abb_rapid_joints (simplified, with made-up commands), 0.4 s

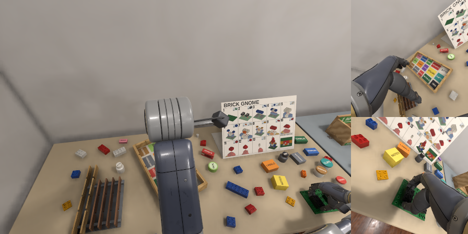R joints 68 42 14 37 28 -72 -85, 335 -656 25, 0 1 -100, 100 -3 -1, 41, tips 15 18 124, 23 74 125, 7 74 125, -10 43 56, -22 42 51. L joints -82 65 46 103 -66 -98 -1, 425 -47 381, 0 0 -100, -100 0 0, 96, tips 15 12 123, 21 -106 124, 4 -106 125, -13 -107 122, -28 -104 102. Torso joints 651. Base. Camera 114 -12 762, 75 -12 -65, -15 -99 0
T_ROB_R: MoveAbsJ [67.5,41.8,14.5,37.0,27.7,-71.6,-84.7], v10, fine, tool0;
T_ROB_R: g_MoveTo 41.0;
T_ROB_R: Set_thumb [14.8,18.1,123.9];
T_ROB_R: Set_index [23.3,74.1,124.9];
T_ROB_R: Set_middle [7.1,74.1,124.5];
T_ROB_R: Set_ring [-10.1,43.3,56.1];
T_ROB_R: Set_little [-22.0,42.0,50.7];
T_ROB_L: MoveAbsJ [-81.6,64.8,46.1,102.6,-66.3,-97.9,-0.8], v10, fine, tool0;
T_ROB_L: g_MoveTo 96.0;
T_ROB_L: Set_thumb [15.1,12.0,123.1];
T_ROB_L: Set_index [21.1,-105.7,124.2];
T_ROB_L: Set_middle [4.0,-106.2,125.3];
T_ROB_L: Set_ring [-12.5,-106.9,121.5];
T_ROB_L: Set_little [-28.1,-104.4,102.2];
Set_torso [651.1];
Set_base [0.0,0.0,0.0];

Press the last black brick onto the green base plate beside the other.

T_ROB_R: MoveAbsJ [67.2,41.0,14.5,38.9,27.4,-72.5,-83.9], v20, fine, tool0;
T_ROB_R: g_MoveTo 44.1;
T_ROB_R: Set_thumb [14.7,15.8,123.8];
T_ROB_R: Set_index [23.3,76.4,125.1];
T_ROB_R: Set_middle [6.8,76.6,124.6];
T_ROB_R: Set_ring [-10.2,43.5,56.0];
T_ROB_R: Set_little [-21.7,42.0,50.6];
T_ROB_L: MoveAbsJ [-81.6,65.0,46.0,102.8,-66.5,-98.1,-1.0], v10, fine, tool0;
